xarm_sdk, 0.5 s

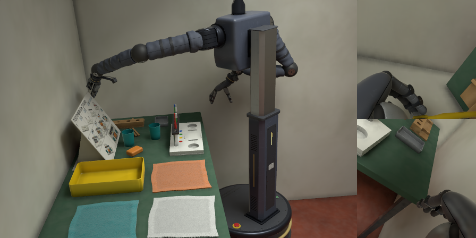R 249 -60 78, 0 0 -100, 71 70 0, 96, tips 15 -12 123, 21 106 124, 4 106 125, -13 107 122, -28 104 102. L 664 585 208, 30 36 -88, -77 64 0, 6, tips 16 -35 124, 23 -53 124, 6 -58 126, -10 -42 59, -22 -41 54. Base. Camera -1300 1572 906, 71 -59 -38, -66 -75 -7
right.set_servo_cartesian([249.2, -59.6, 78.5, -180.0, 0.0, 134.8])
right.set_gripper_position(850)
right.move_thumb(15.0, -12.0, 123.1)
right.move_index(21.1, 105.7, 124.2)
right.move_middle(4.0, 106.3, 125.3)
right.move_ring(-12.5, 106.7, 121.6)
right.move_little(-28.1, 104.4, 102.2)
left.set_servo_cartesian([664.2, 585.3, 207.9, 179.9, 27.8, -129.7])
left.set_gripper_position(50)
left.move_thumb(15.6, -35.0, 124.3)
left.move_index(22.9, -53.4, 124.2)
left.move_middle(6.2, -58.1, 125.9)
left.move_ring(-10.0, -41.6, 58.9)
left.move_little(-21.5, -40.9, 53.5)
base.move(0.0, 0.0, 0.0)

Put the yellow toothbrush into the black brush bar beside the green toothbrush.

left.set_servo_cartesian([632.4, 561.6, 261.2, 179.8, 28.0, -137.1])
left.set_gripper_position(0)
left.move_thumb(14.2, -42.6, 122.3)
left.move_index(22.7, -52.9, 123.9)
left.move_middle(6.2, -52.1, 122.9)
left.move_ring(-10.0, -42.2, 58.2)
left.move_little(-21.5, -40.9, 52.6)
